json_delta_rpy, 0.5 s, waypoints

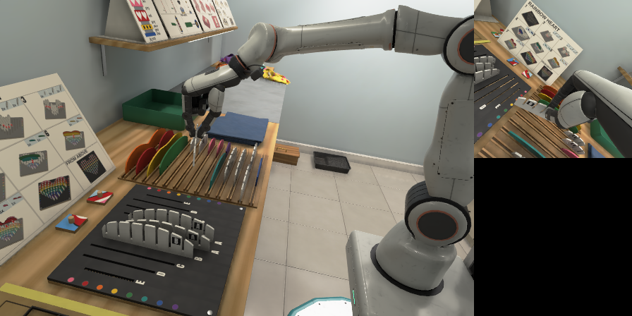R 667 -65 982, 9 1 -100, 97 22 9, 0, tips 22 57 176, 24 76 178, 9 64 89, -14 61 80, -31 59 72. Base. Camera 407 641 1302, 17 -87 -46, -96 -25 12

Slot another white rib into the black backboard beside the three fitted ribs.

{"arm": {"position": {"x": -5.1, "y": 62.3, "z": 6.1}, "rotation": {"roll": 0.6, "pitch": 0.1, "yaw": 21.5}, "thumb": {"thumb_x": 2.0, "thumb_y": 13.8, "thumb_z": -4.9}, "index": {"index_x": 2.0, "index_y": -15.2, "index_z": -5.9}, "middle": {"middle_x": 0.0, "middle_y": 0.1, "middle_z": -0.1}, "ring": {"ring_x": -0.1, "ring_y": 0.6, "ring_z": -0.5}, "little": {"little_x": 0.7, "little_y": -0.4, "little_z": -0.1}}, "base": {"forward": 0.0, "left": 0.1, "turn_left": 0.0}}
